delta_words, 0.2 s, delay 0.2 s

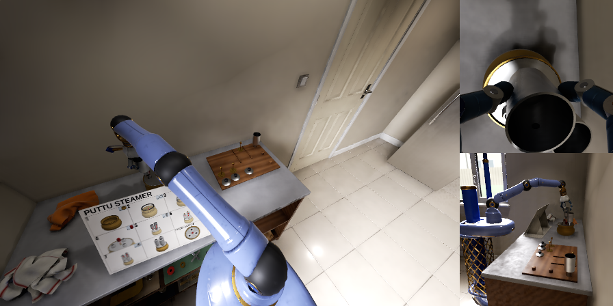R -446 555 534, -19 97 18, 23 -13 97, 50, tips 0 -34 146, 28 16 146, -29 16 146. Base. Camera 785, 0 68 73, 100 0 0

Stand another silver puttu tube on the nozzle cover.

R left 2 down 6 away 1 tipnear 1 tipright 1 close 15t500519493i478487490m523484488 B500500500
